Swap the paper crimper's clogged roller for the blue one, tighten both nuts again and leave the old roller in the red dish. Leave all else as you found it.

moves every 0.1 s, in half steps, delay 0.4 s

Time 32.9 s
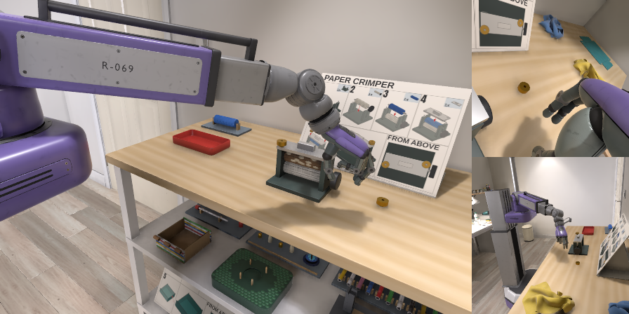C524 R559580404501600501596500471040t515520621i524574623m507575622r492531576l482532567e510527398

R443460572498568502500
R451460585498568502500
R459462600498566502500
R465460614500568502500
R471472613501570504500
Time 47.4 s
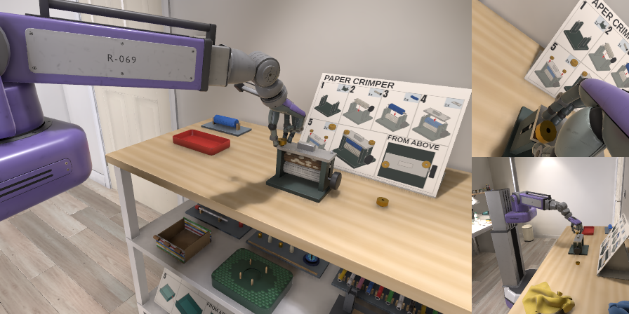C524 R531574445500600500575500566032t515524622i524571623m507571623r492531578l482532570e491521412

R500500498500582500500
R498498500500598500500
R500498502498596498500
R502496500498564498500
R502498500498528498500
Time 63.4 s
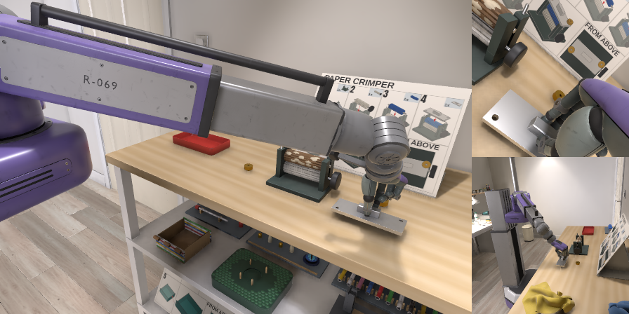C524 R574595393499600501560500580011t515535622i524560622m506560623r492526573l484530559e537539368

Ri500501500
Rt500500499i500501500m500501499
R498494500i500501500m500501499
R498472500t500495500i500504501m500505500l500500501
R494446501t500492500i500507500m500508500r500503502l499501506
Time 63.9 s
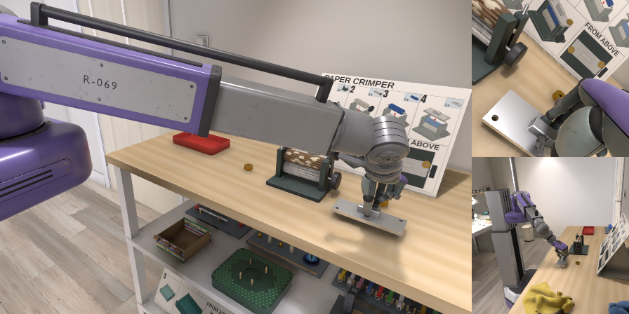C524 R574595393499600501560500580015t515532622i524562623m506562623r492526573l484530559e536539368

R475430509t500490500i500510500m500510500r500504503l499502508
R449426523t500490500i500511500m500510500r500504503l499501507
R423438539t500490500i500510499m500510500r499503502l499501506
R410452551i500507499l500501504
R414462562i500503499r500501501
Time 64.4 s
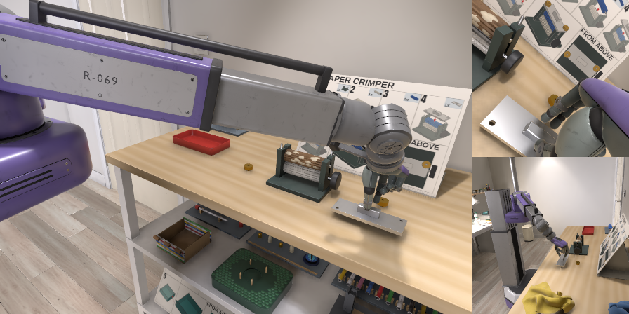C524 R574589393499600501560500580027t515527622i523568624m506569623r492528575l483530563e536535368

R423464571
R438464581
R454464589500500500500
R471462599
R482464605500500500500
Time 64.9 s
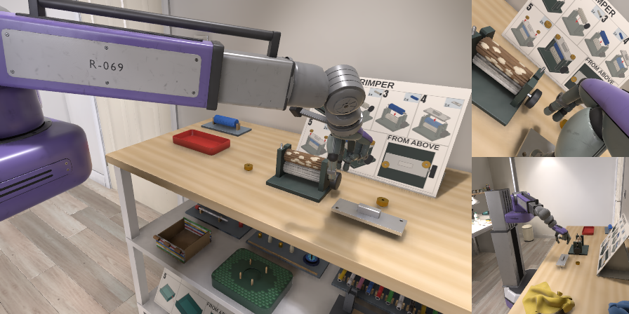C524 R555575405500600501561500580050t515515622i523580624m506580623r491532578l482532570e518523376

R496478602
R503492593
R504516562
R502530530
R501526508
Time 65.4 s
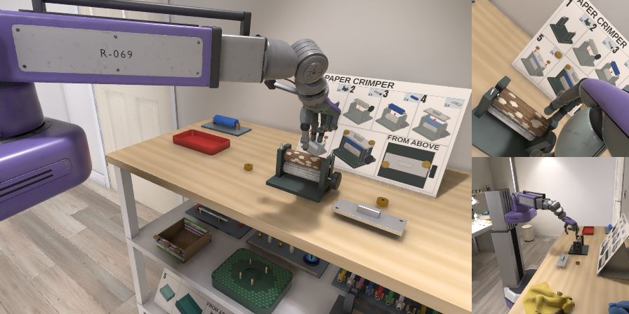C524 R546567429500600500561500579050t515515622i524580623m506580623r492532578l482532570e508515395

hold
hold
hold
hold
hold
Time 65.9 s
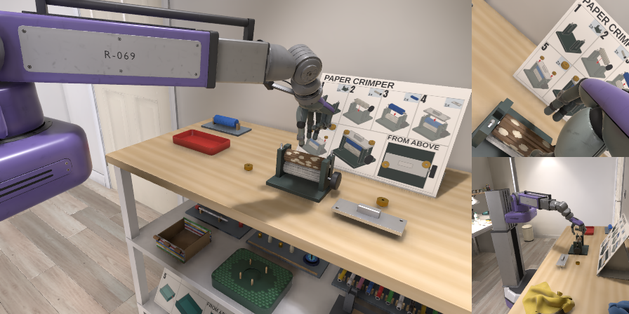C524 R547571440499600500561500579050t515515622i524580623m506580623r492532578l482532570e510518406

R500500498
hold
hold
R500498498
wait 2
R498524500t500501500i500499500m500499500
R500548500t501506500i500496500m500497500r500499498
R500558500t500501500i500499500m500499500r500500499
R500550498t500504500i500498500m500498500
R498540498t500498500i500501500m500501500
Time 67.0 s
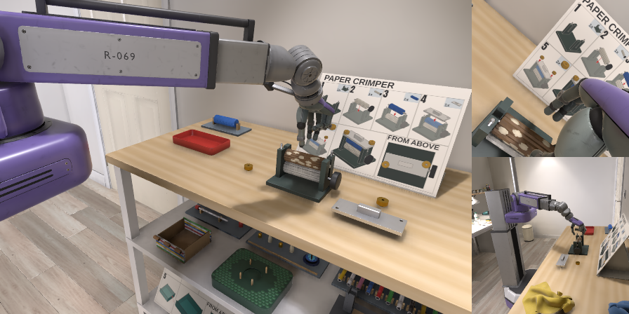C524 R547571439500600500561500580050t515515622i524580623m506580623r492532578l482532570e510518406

R498532498
R500518500m500501500
hold
hold
hold
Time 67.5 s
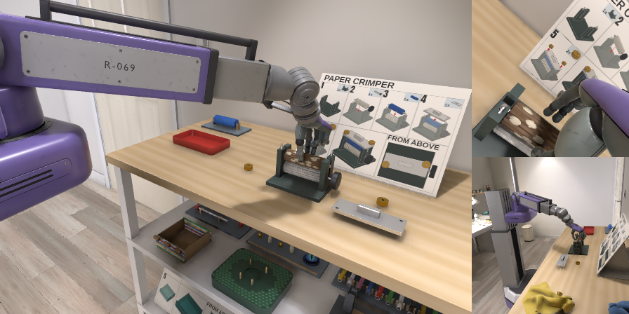C524 R547583439499600500561500580044t515519622i524577623m506578623r492532578l482532570e510528406

Rt500503500i500497500m500497500
Rt500505500i500495500m500495500
Ri500495500
Rt500504500i500495500m500495500
Rt500503500i500495500m500495500
Rt500503500i500495500m500495500
Rt500499500i500499500m500495500
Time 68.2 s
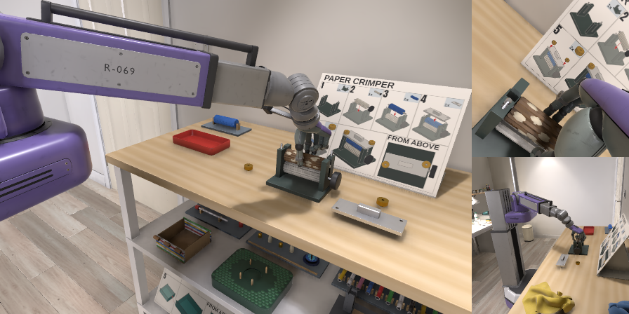C524 R547585439500600500561500580042t515519622i524576623m506576623r492532578l482532570e510530406

Rt500504499i500497499m500498499
R498500498t501514497i499492499m500494498r500499496l500500498
Rt502523493i499488498m500490496l501499496
R498484498t502524492i499487497m500489496r500499496
R498458500t502524492i498485497m500487496r500499496l502500496
R500430500r500499496l502500496
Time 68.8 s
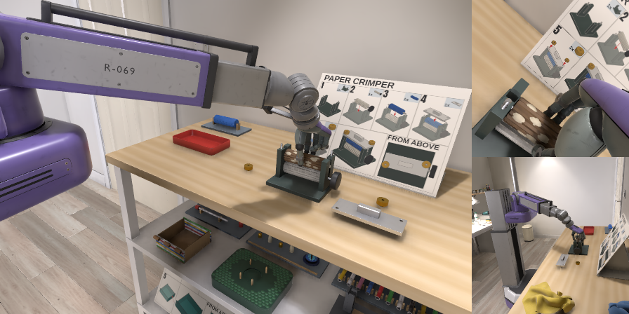C524 R547585440500600500561500580034t515522622i524570623m506570623r492532578l482532570e510530406

R500412500r500499496l501500496
R489410508r500499496l500499496
R471422524r500499496l500499496
R448450546r500499496l500500497
R424482567r500499496
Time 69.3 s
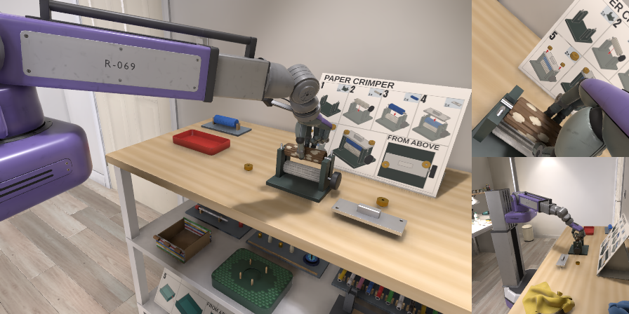C524 R547579440500600500561500579031t515524622i524569623m507569623r492530573l484531563e510525406

R408502581t503524492r500500496l500501499
R401510586
R401510586
R401510586500498500500r500500497
R403510586
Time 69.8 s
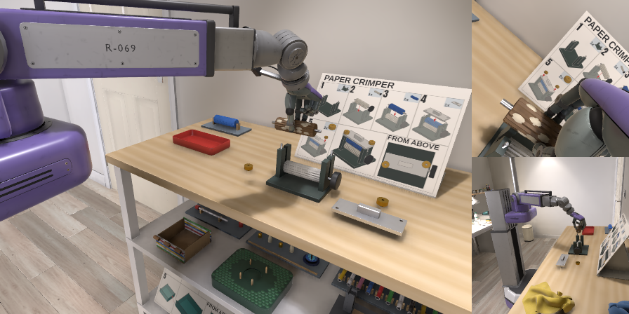C524 R538564448500600500561500579031t515524622i523569623m507569623r492528567l483531558e501512412

R401510586
R401510586
R403510584
R403510586
R405510586
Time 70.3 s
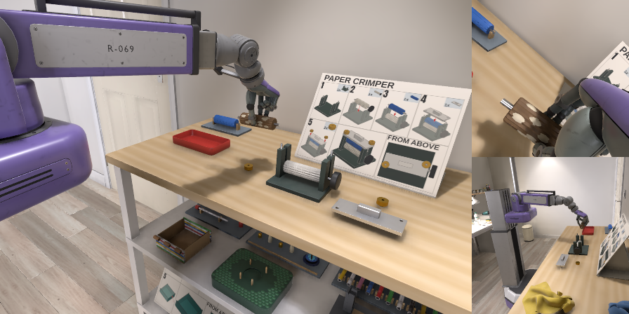C524 R514567469500600499560500580031t515524622i523569623m507569623r492529564l483531557e481515429

R403510586
R403510584
R406514580
R415524574
R439532555
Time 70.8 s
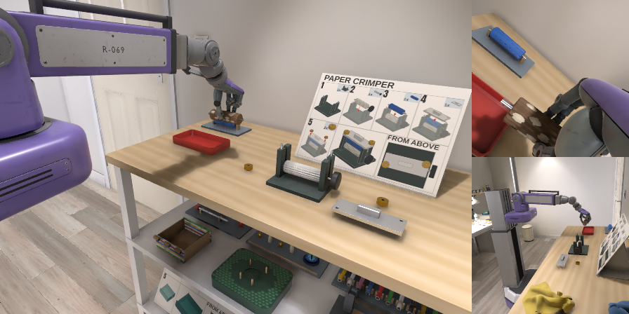C524 R489570491500600499560500580031t515524622i523569623m507569623r492529564l483531557e461517447

R464540531
R487534510
R498518500
hold
hold
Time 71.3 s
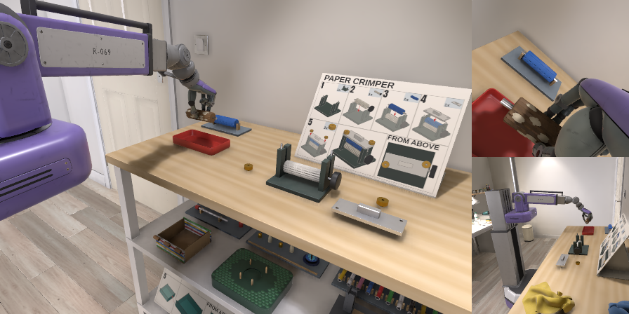C524 R468575510500600499560500580031t515524622i523569623m507569623r492529564l483531557e444522463

hold
hold
hold
R502496498
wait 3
R510512501
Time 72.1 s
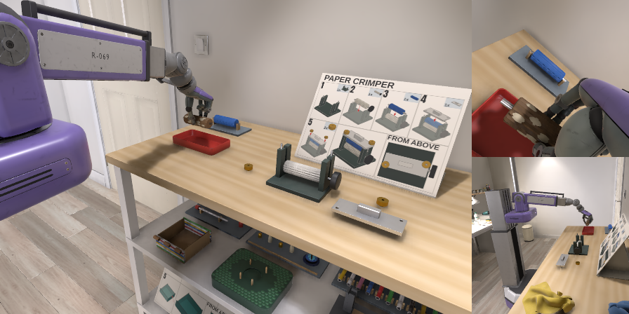C524 R466580512500600500560500580031t515524622i523569623m507569623r492529564l483531557e443526464

R517532504500502500500
R515552504
R506564501
R500562498
R499554496
R499538496
R502522498
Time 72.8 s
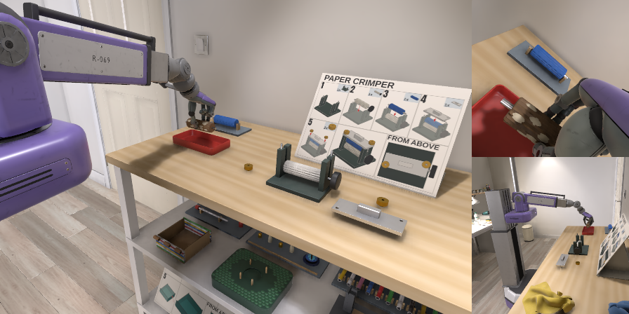C524 R468586513500600499561501579031t515524622i523569623m507569623r492529564l483531557e445531466

R500510498
hold
hold
R502500498t502513497i500493499m499494498r500500499
Rt500499500i500499500m500499500r500500501l500500501
